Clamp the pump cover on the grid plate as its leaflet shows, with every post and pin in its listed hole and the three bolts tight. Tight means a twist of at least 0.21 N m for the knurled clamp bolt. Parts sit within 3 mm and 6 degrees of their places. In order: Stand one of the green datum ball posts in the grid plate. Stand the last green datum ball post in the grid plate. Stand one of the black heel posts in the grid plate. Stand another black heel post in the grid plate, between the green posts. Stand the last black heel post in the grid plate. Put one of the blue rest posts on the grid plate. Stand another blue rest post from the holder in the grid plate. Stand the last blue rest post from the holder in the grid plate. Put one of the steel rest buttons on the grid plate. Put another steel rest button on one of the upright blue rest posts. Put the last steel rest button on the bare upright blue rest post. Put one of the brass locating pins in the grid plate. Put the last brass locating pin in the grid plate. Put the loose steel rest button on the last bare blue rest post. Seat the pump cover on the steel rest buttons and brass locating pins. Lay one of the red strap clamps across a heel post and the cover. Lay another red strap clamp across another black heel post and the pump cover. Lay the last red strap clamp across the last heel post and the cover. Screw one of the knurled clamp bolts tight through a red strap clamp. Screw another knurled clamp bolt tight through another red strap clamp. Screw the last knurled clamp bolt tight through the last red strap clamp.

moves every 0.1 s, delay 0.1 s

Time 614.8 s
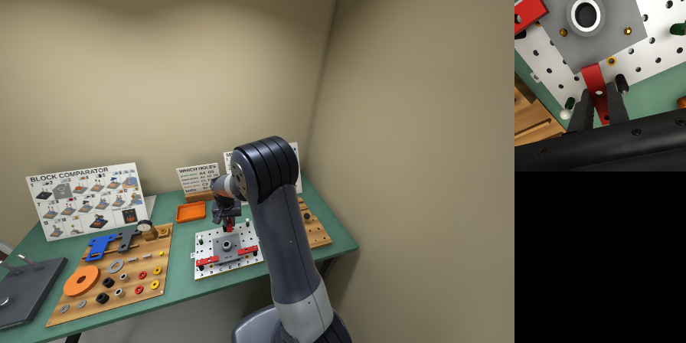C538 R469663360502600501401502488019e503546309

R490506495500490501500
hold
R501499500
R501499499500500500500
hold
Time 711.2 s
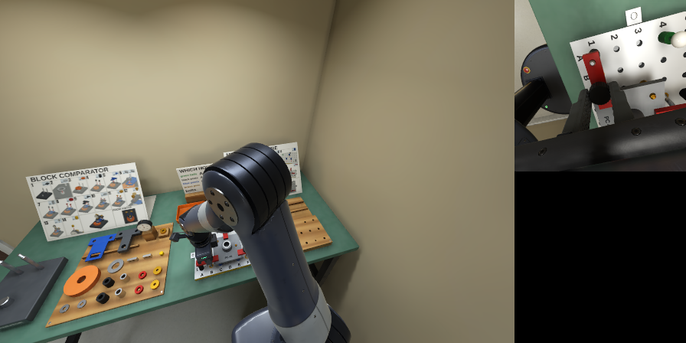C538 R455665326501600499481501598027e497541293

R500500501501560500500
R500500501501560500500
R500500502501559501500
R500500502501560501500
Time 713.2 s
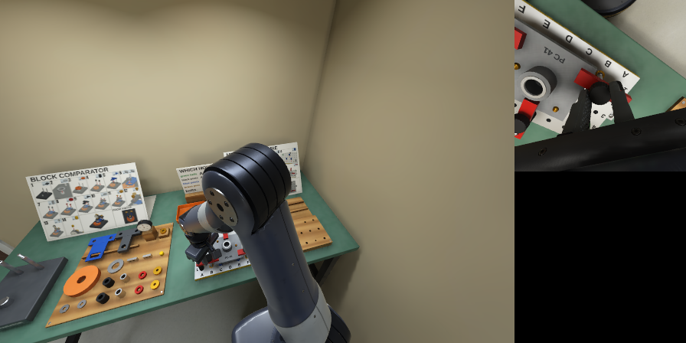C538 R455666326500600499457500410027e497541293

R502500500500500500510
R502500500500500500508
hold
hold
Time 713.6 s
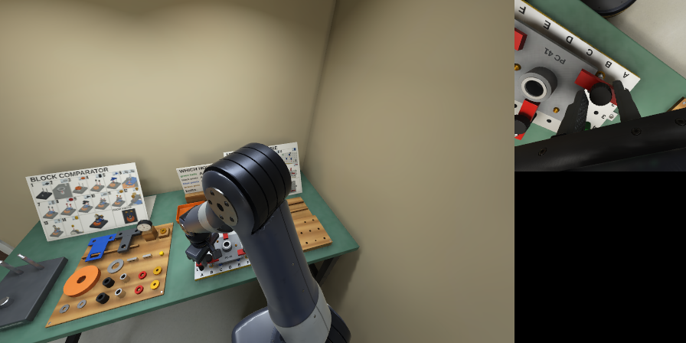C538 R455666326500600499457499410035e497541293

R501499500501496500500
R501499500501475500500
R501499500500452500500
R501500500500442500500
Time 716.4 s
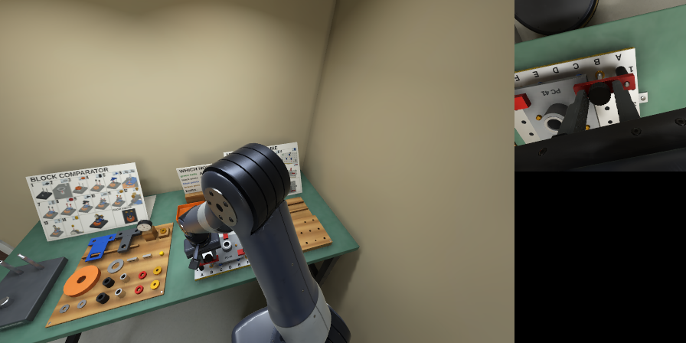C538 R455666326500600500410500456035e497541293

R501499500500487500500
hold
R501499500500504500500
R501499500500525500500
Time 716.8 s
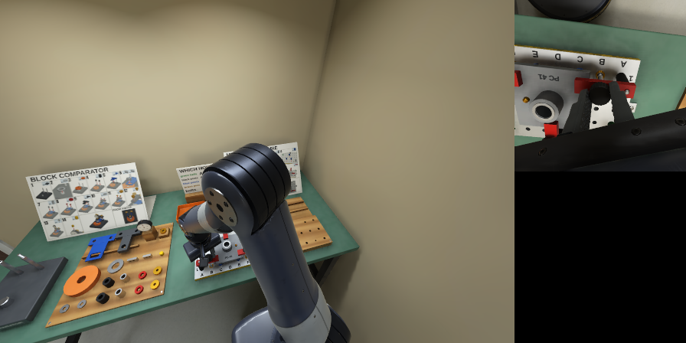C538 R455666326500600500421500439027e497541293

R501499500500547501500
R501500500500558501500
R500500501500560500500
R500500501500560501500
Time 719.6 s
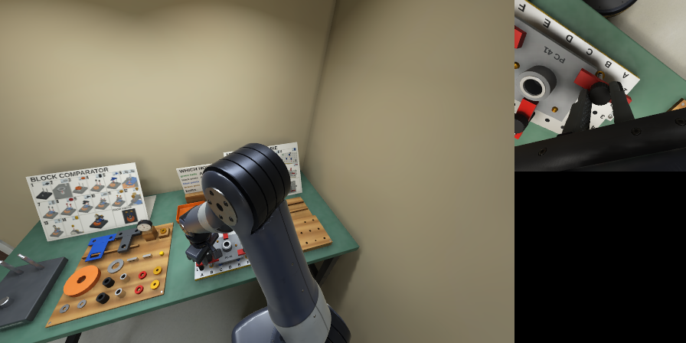C538 R455666326500600499457499410027e497541293

hold
R501500500500500500510
R501500500500500500508
hold
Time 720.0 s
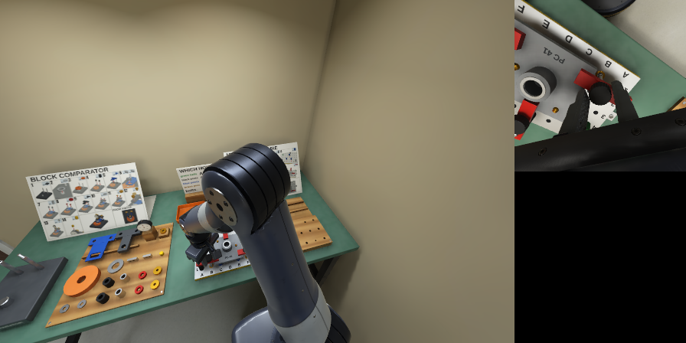C538 R455666326500600499457499410036e497541293

R501499500
R501499500500486500500
R502499500500463500500
R502499500500447500500
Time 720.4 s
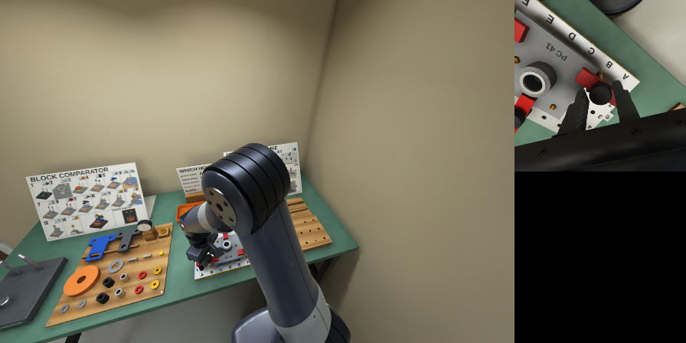C538 R455666326500600499471499404035e497541293

R501499500500441500500
R501500500500440500500
R501500500500440500500
R502500500500440500500
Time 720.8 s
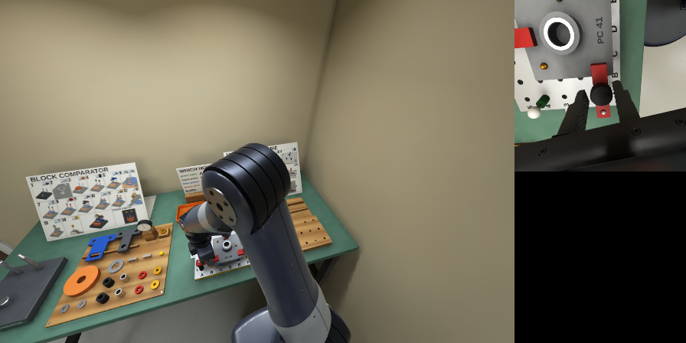C538 R455666326500600499555499417035e497541293

R501499500500441500500
R501499500500440500500
R501499500500440500500
R501500500500440500500
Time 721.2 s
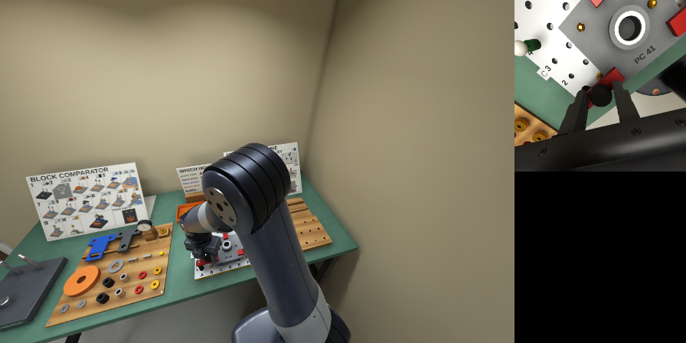C538 R455666326500600500600500491035e497541293

R501500500500440500500
R501500500500441500500
R501499500500441500500
R501499500500441500500
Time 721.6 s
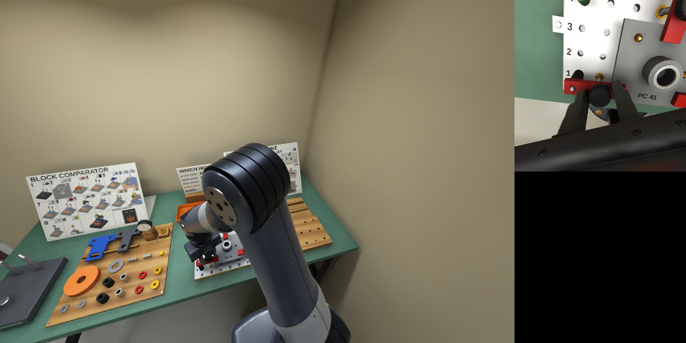C538 R455666326500600500569500572035e497541293

R501499500500440500500
R501500500500441500500
R500500500500440500500
R500499500501441500500
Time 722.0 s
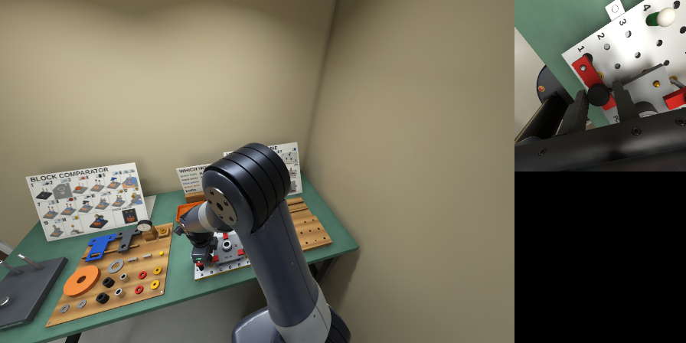C538 R455666326500600499488501599035e497541293

R501499499501440500500
R501499499500440499500
R501500500500440499500
R501500500500441500500
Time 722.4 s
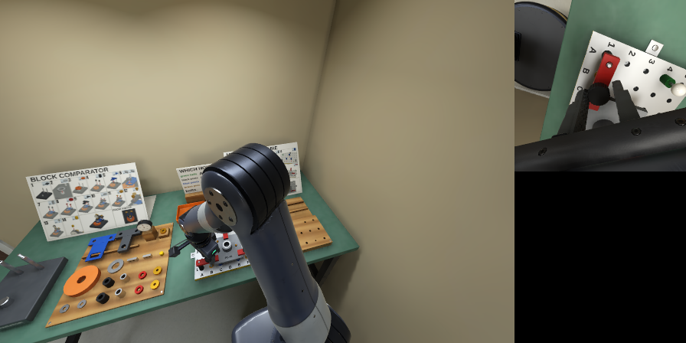C538 R454666326501600500414501551035e497541293

R501499499500442500500
R501499499500440500500
R501500500500440500500
R501500500500455500465
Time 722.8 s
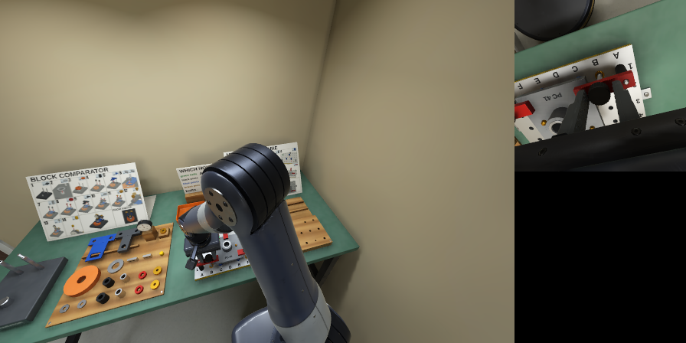C538 R455666326500600500406500466035e497541293

R501499500500477500500
hold
hold
hold
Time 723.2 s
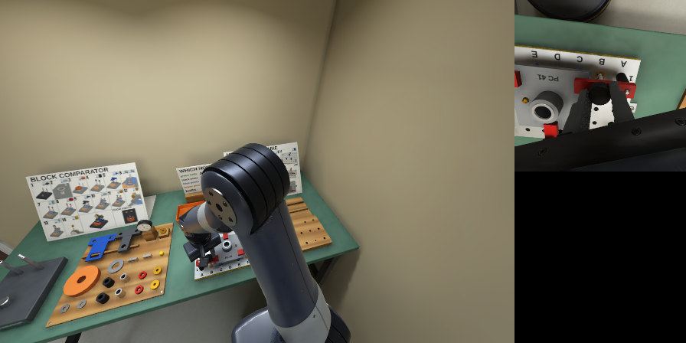C538 R455666326500600500421500439026e497541293

hold
R501499500500514500500
R501499500500537500500
R501499500500553501500
R501499500500559501500
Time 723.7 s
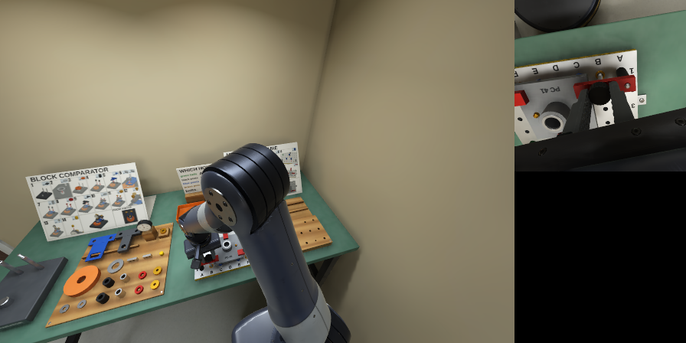C538 R455666326501600500404501471026e497541293

R500499500500560501500
R500499500500560501500
R500499500500560501500
R500499501500561501500
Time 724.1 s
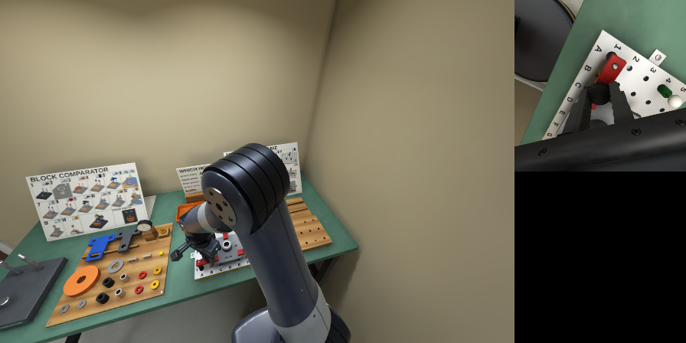C538 R455666326501600500418501557026e497541293

R500499501501559501500
R499499501501559501500
R499499501501560501500
R499499502501560501500
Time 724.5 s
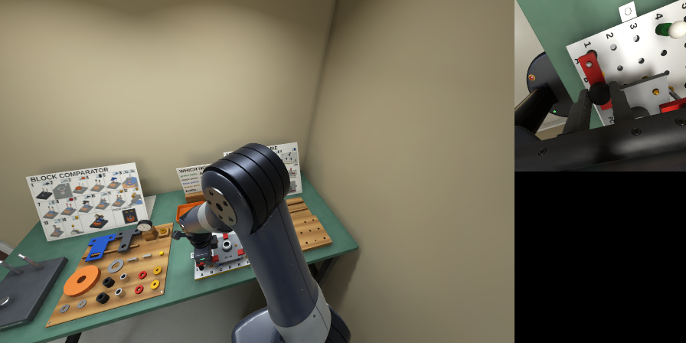C538 R455666326501600499492501600026e497541293

R500499502501559501500
R500499502501560501500
R500499502501560500500
R500499502501560500500
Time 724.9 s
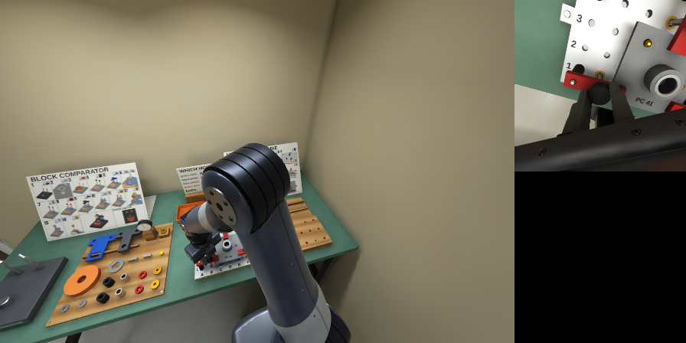C538 R455666326501600499573500568026e497541294

R500499502501559500500
R501499503501560500500
R501499503501559500500
R501499502501559500500
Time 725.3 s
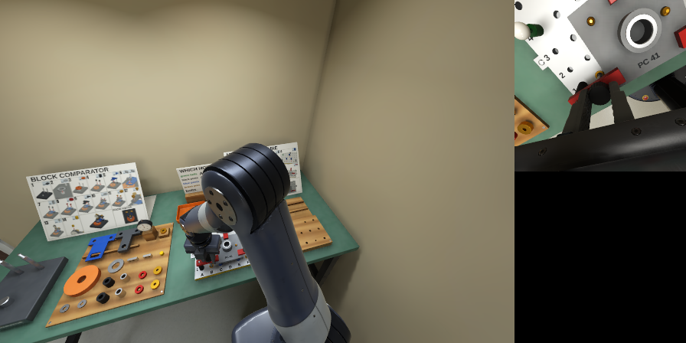C538 R455666326500600499599500486026e497541294

R501499502501560500500
R502499502501560500500
R502499502501560499500
R502499502501559499500
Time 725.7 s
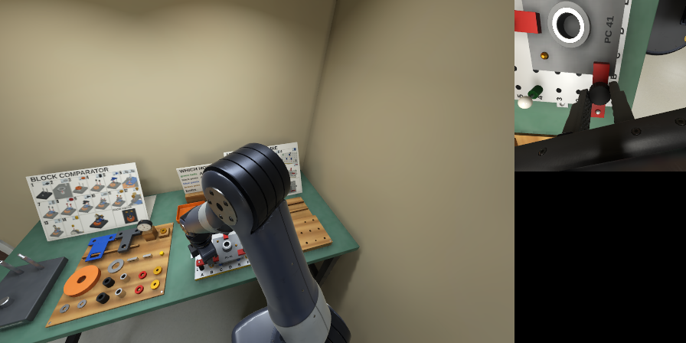C538 R455666326500600499550499414026e497541293

R502499501501559500500
R502499501501559500500
R502499501500546500500
R502499501500523500500
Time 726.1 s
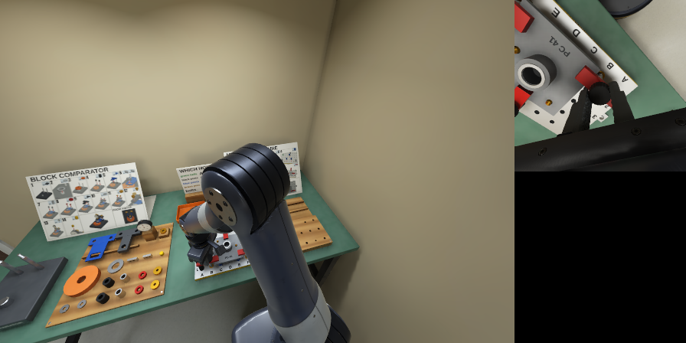C538 R455666326500600499467499406026e497541293

hold
hold
R502499500500500500510
R502499500500500500509
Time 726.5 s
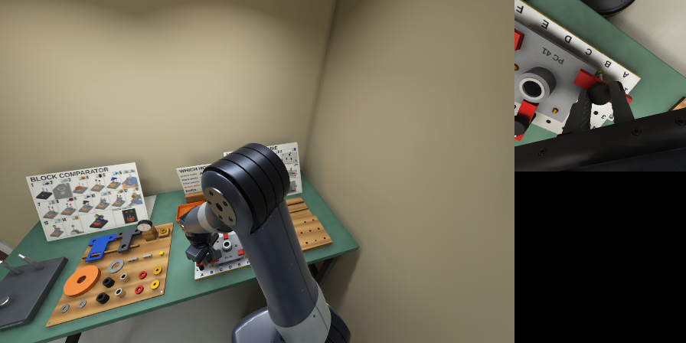C538 R455666326500600500456500410027e497541293

hold
hold
R501500500500495500500
R501500500500475500500
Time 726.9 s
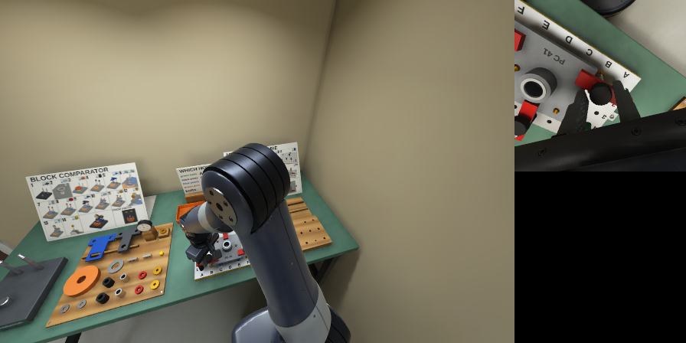C538 R455666326500600499457500410035e497541293

R501500500500453500500
R501499500500444500500
R501499500500442500500
R501499500500442500500
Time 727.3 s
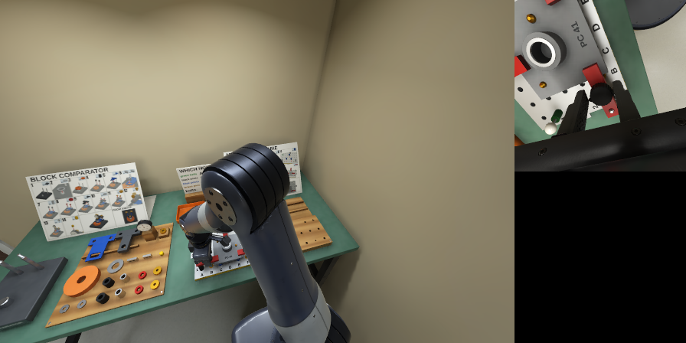C538 R455666326500600499523499403035e497541293

R501500500500440500500
R501500500500440500500
R501499500500442500500
R502499500500442500500
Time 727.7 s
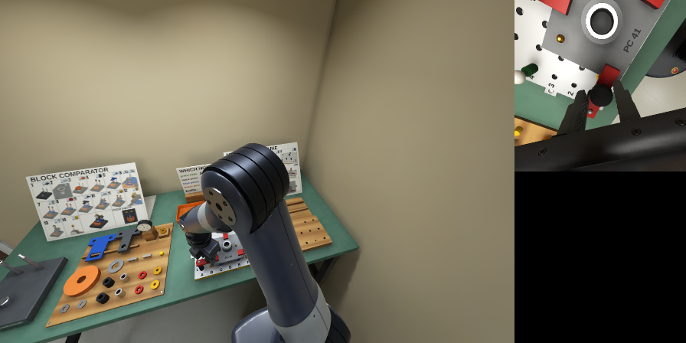C538 R455666326500600500590500457035e497542293

R502499500500441500500
R501500500500441500500
R500500500500441500500
R500499500500442500500
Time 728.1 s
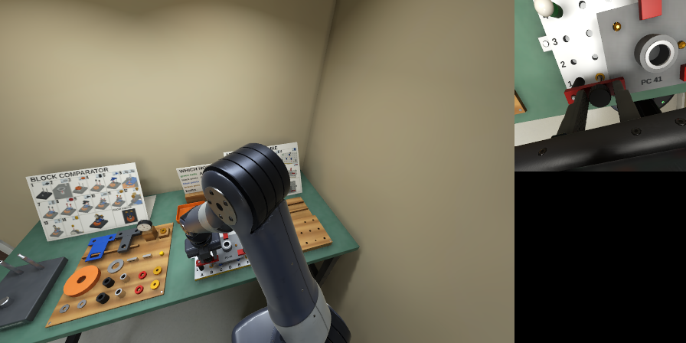C538 R455666326500600500591500542035e497541293

R501499500500441500500
R501499500500442500500
R501500500500441499500
R501500500500441500500
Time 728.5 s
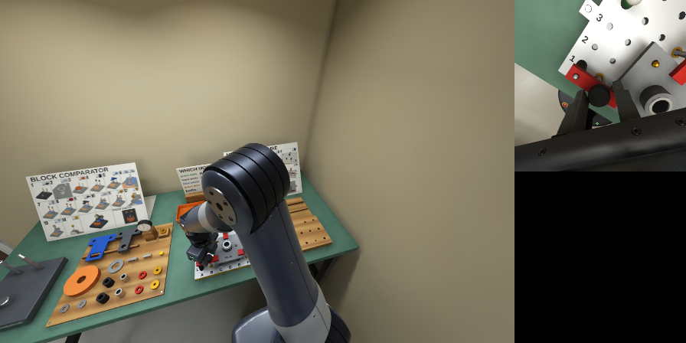C538 R455666326500600499526501597035e497541293

R501500500500441500500
R501499500500442500500
R500499499500440500500
R501499499500441500500
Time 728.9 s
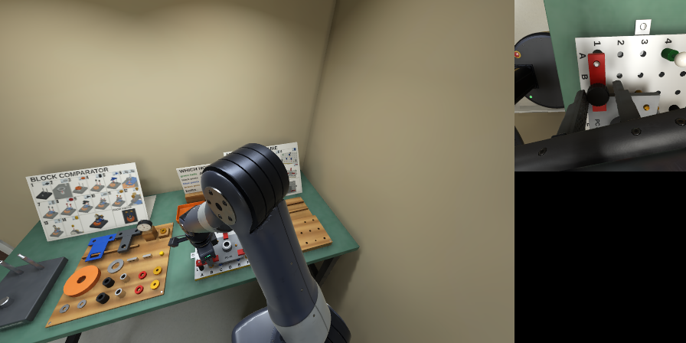C538 R455666326500600499441501581035e496542294

R501500499500442500500
R501500500500441500500
R501499500500440500500
R501499500500441500500
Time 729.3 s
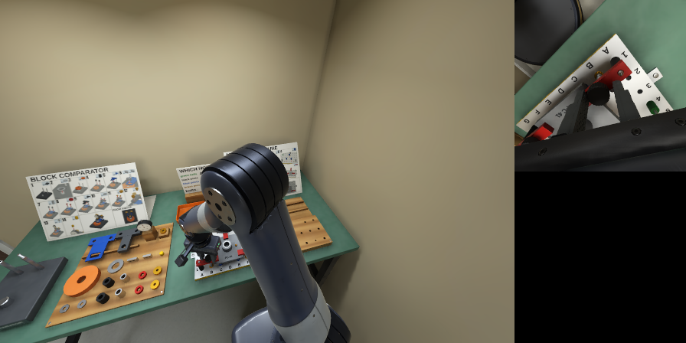C538 R454666326500600499400501506035e496542293

R501499499500445500465
R501500499500465500500
hold
hold
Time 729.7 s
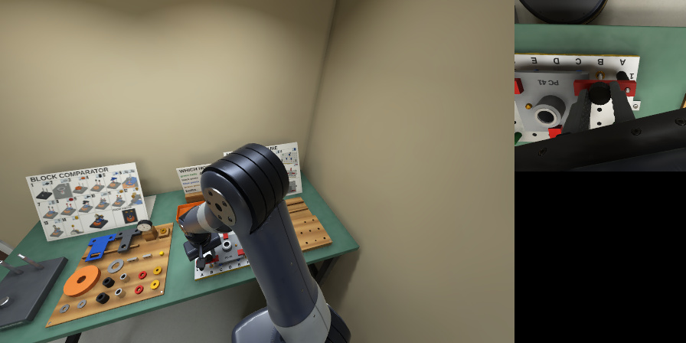C538 R455666326501600500417500445027e496542293

R501500500500504501500
R501500500500525501500
R501500500500547500500
R500500500500557500500
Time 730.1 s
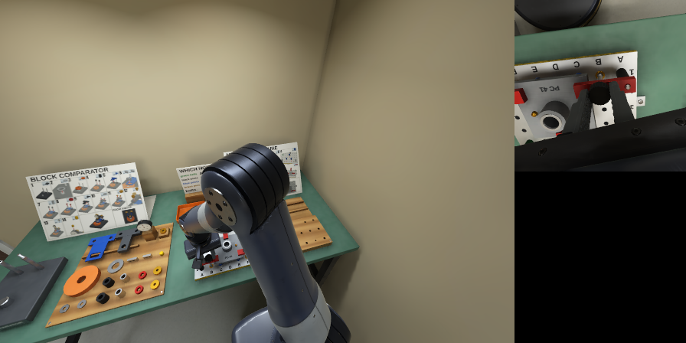C538 R455666326500600500405500468027e496542293

R500500500500558500500
R500499500500560501500
R500499501501559500500
R500499501501559500500
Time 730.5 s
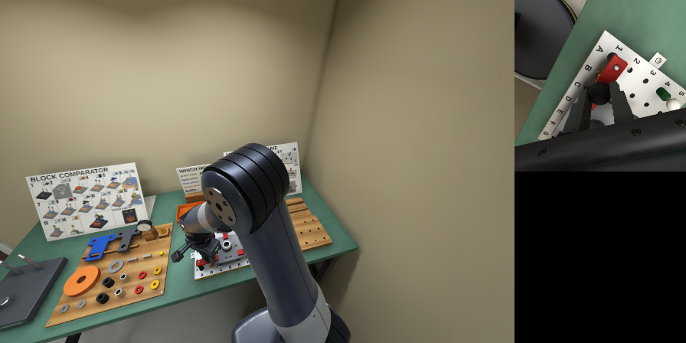C538 R455666326501600499415501552027e496542293

R499499501501558501500
R499499501501559501500
R499499501501559501500
R499499502501560501500
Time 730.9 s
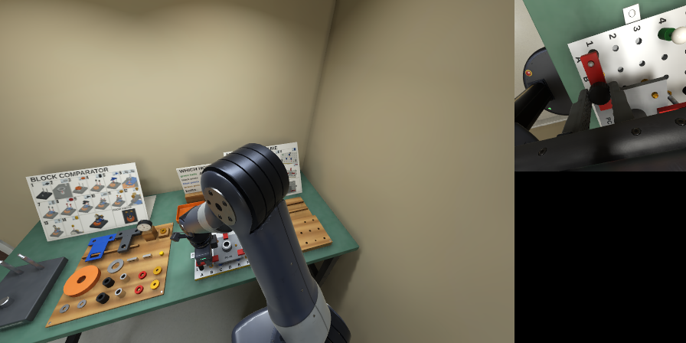C538 R455666326501600499485501599027e496542293

R499499502501560501500
R499499502501559501500
R499499502501559501500
R500499502501560500500
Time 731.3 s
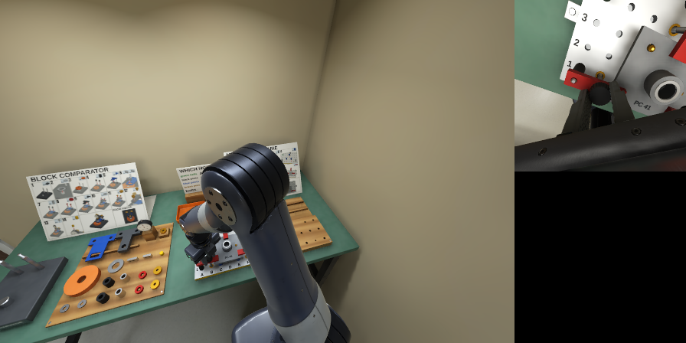C538 R455666326500600499567500574027e497542294

R501499501500560500500
R502499500500560500500
R502499500501559500500
R501499499501559500500
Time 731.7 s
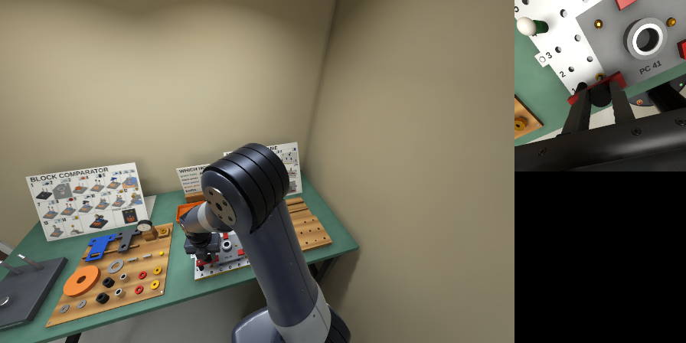C538 R455666326501600499600499495028e497542293

R500499499500560501500
R500499500500561501500
R500500500500559501500
R500500500501560501500
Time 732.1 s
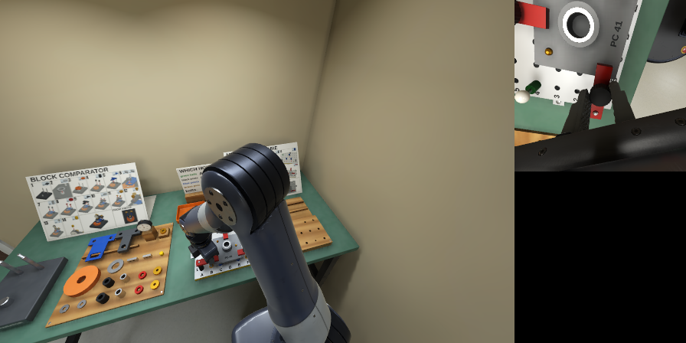C538 R455666326500600499559499419028e497541293

R500499501501559500500
R500499501500560500500
R500499501500556501500
R500499501501536501500
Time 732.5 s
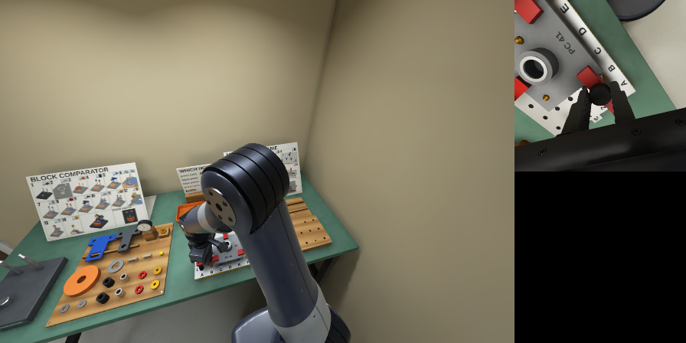C538 R455666326500600499477499403027e497541293

R501500501501513500500
hold
R501500501500501500500
hold
hold
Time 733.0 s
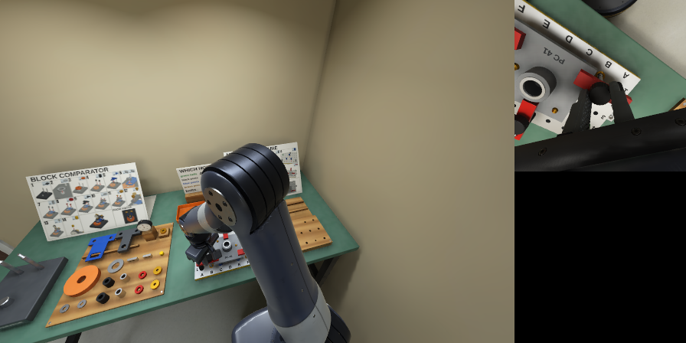C538 R455666326500600500457500410027e497541293

hold
R501500501500501500510
R501499501500501500508
R501500500500500500500
hold
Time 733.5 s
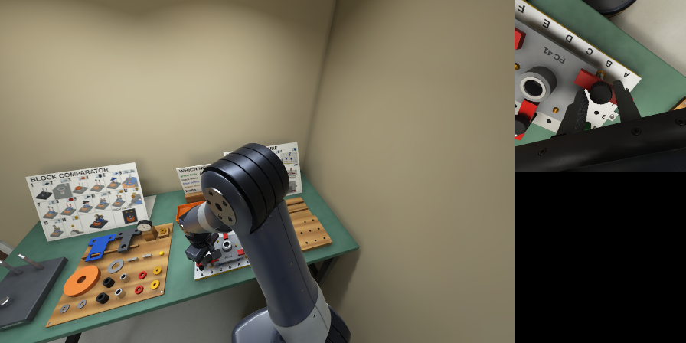C538 R455666326500600500456500410035e497542293

R501498499
R502488499500499500500
R502478500500495500540
R502474500500478500540
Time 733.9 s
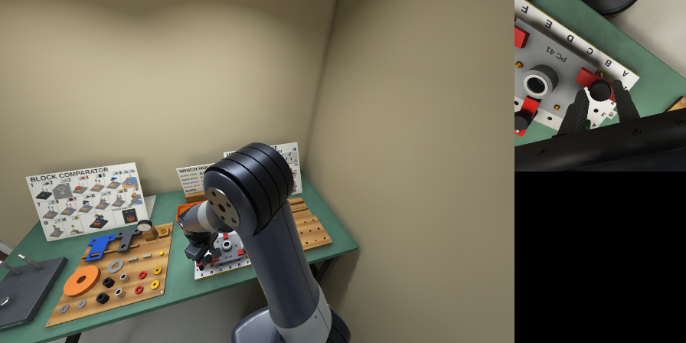C538 R455663326500600500458500409035e498541292

R503474499500460500540
R506475498500452500536
R509476497500450500500
R511477496500450500500
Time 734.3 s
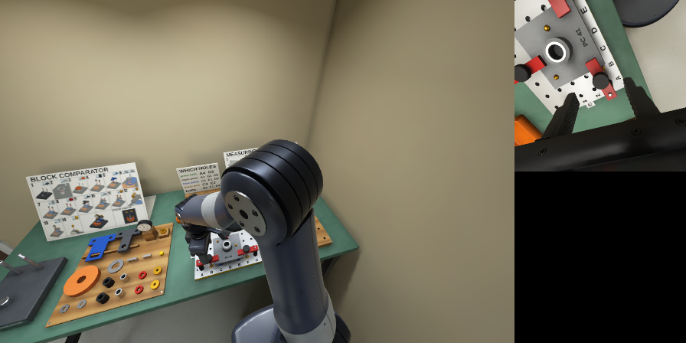C538 R456652326500600500516500401067e505537287

R512478495500450499500
R514480494500450499500
R515481494500449499500
R516480494499448500500
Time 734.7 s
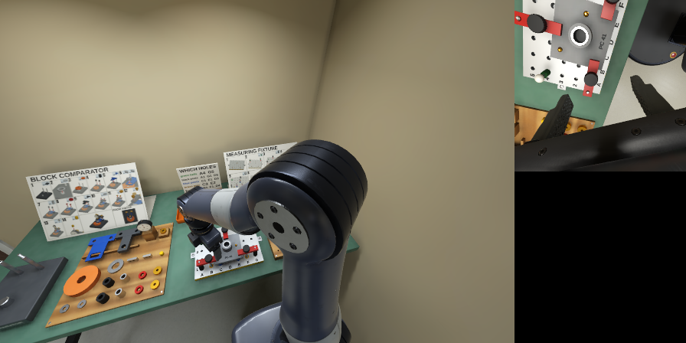C538 R461643323500600500579500439080e513534281

R516481494499450500500
R517483494500452499500
R516485494500455499500
R510490496500471500500
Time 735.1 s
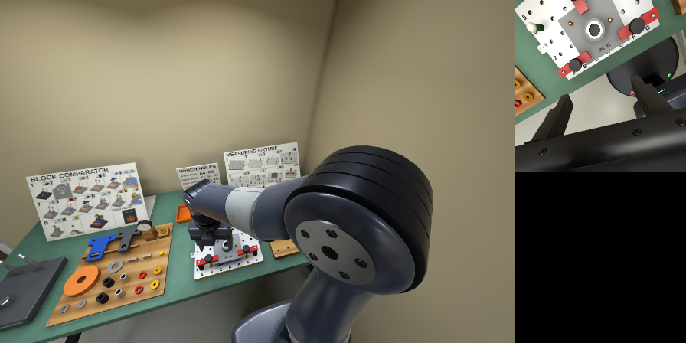C538 R468635321500600500600500509080e521532274

hold
hold
hold
hold
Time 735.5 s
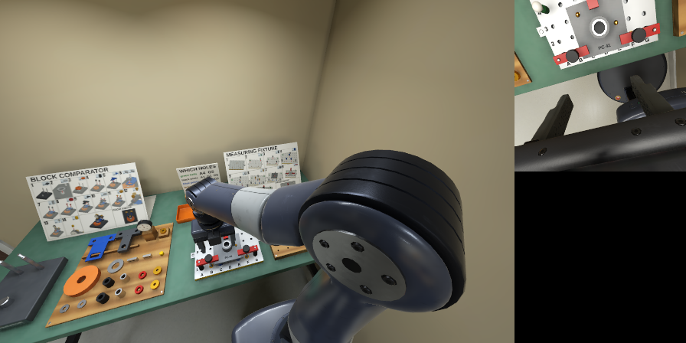C538 R469633320500600500597500526080e524531272

hold
hold
hold
hold
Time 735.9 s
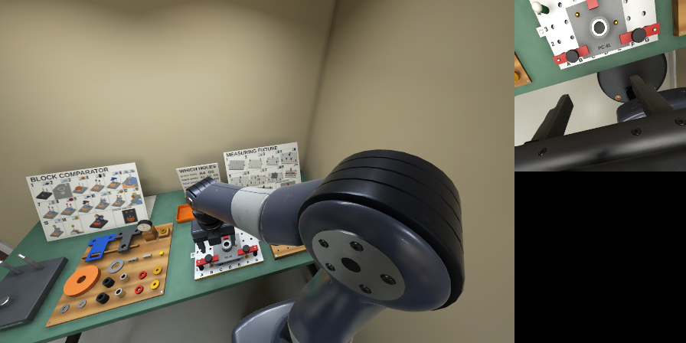C538 R469633320500600500597500526080e524531272

hold
hold
hold
hold
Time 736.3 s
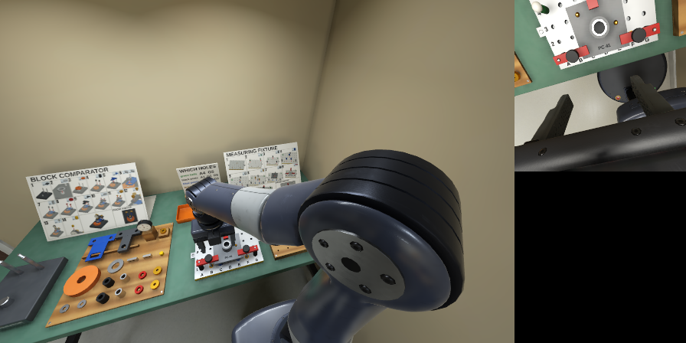C538 R469633320500600500597500526080e524531272

done
